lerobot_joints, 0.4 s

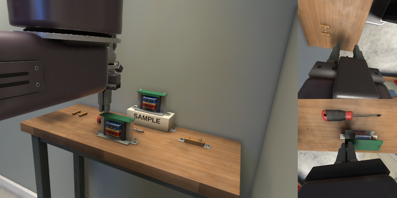R joints -30 45 22 94 0 18 -163, 396 8 99, -1 -1 -100, 23 -97 0, 8. L joints 4 24 36 105 -1 15 -93, 381 213 148, -1 0 -100, -100 0 1, 43. Torso joints 848. Base. Camera -141 -394 323, 88 39 -27, 42 -90 7
{"right_j1.pos": -30.4, "right_j2.pos": 45.4, "right_j3.pos": 22.4, "right_j4.pos": 94.4, "right_j5.pos": -0.3, "right_j6.pos": 18.1, "right_j7.pos": -162.6, "right_grip.pos": 8, "left_j1.pos": 4.0, "left_j2.pos": 23.8, "left_j3.pos": 36.4, "left_j4.pos": 105.1, "left_j5.pos": -1.3, "left_j6.pos": 14.9, "left_j7.pos": -93.0, "left_grip.pos": 45, "t1.pos": 848.0, "forward.pos": 0.0, "left.pos": 0.0, "turn_left.pos": 0.0}

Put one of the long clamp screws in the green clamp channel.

{"right_j1.pos": -30.3, "right_j2.pos": 46.7, "right_j3.pos": 22.8, "right_j4.pos": 93.7, "right_j5.pos": -0.3, "right_j6.pos": 17.2, "right_j7.pos": -162.7, "right_grip.pos": 0, "left_j1.pos": 4.0, "left_j2.pos": 23.8, "left_j3.pos": 36.3, "left_j4.pos": 105.1, "left_j5.pos": -1.3, "left_j6.pos": 15.0, "left_j7.pos": -93.0, "left_grip.pos": 45, "t1.pos": 848.0, "forward.pos": -0.2, "left.pos": 0.0, "turn_left.pos": 0.0}
